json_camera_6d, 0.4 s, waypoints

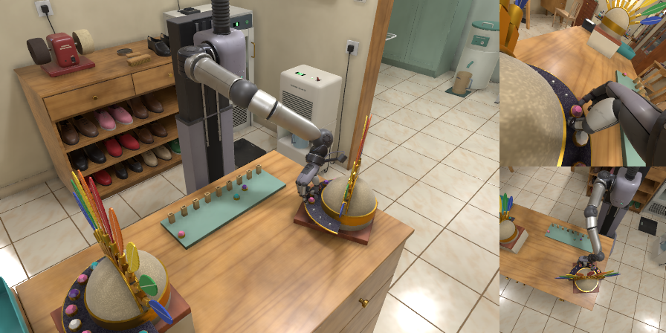R 202 108 1164, 20 92 32, -82 34 -46, 17, tips 13 19 105, 13 60 106, 5 37 61, -9 33 55. Base. Camera 839, -1 -81 -58
{"arm": {"position": [0.202, 0.108, 1.164], "rotation": [0.532, 0.170, -0.830, -0.822, 0.340, -0.457], "gripper": 0.017, "thumb": [0.013, 0.019, 0.105], "index": [0.013, 0.060, 0.106], "middle": [0.005, 0.037, 0.061], "ring": [-0.009, 0.033, 0.055]}, "base": [0.000, 0.000, 0.000]}

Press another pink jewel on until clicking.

{"arm": {"position": [0.187, 0.097, 1.144], "rotation": [0.531, 0.170, -0.830, -0.822, 0.340, -0.457], "gripper": 0.017, "thumb": [0.012, 0.019, 0.105], "index": [0.013, 0.060, 0.106], "middle": [0.005, 0.037, 0.062], "ring": [-0.009, 0.033, 0.055]}, "base": [0.000, 0.000, 0.000]}
